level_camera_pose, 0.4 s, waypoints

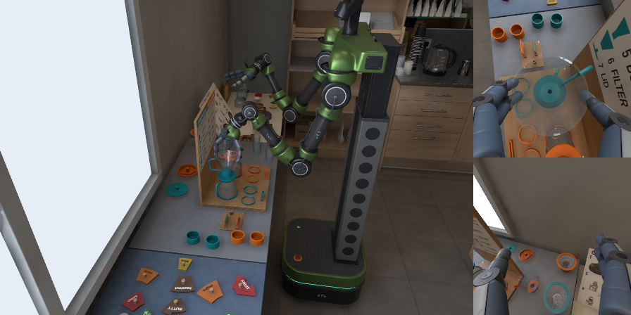R -38 678 1915, -91 34 -25, -27 0 96, 126, tips 0 -75 146, 12 74 147, -12 74 147. L -53 853 1404, -19 88 -45, -91 1 41, 89, tips 0 50 144, 12 -59 147, -12 -53 146. Base. Camera 1075, 0 52 85, 100 1 0
R491669729409534475473500596126t500500500i500500500m500500500 L487713601481588455409501541089t500500500i500500500m500500500 B500500500

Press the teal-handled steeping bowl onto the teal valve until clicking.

L487717601481588456409501541074t500457492i500537499m500538496
